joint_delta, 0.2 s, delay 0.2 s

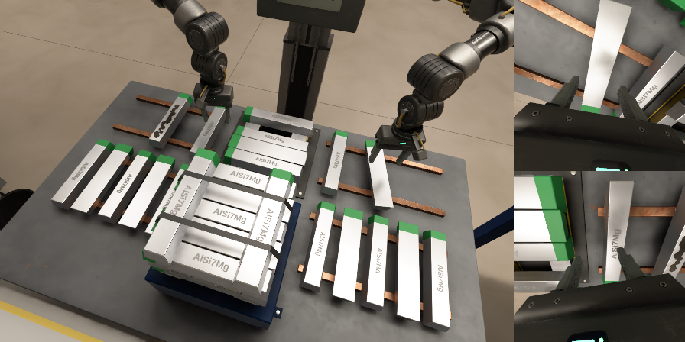R joints 99 24 -112 99 -70 5 -28, 528 -188 105, 0 0 -100, 21 -98 0, 62. L joints 103 41 -120 97 -68 7 -25, 534 348 107, -1 1 -100, 19 -98 -1, 70. Torso joints 787. Base. Camera 1132 115 788, -54 -15 -83, -29 96 2

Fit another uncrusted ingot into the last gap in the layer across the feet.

R512539480525508500613500 L500500500499500500500500 B500500500
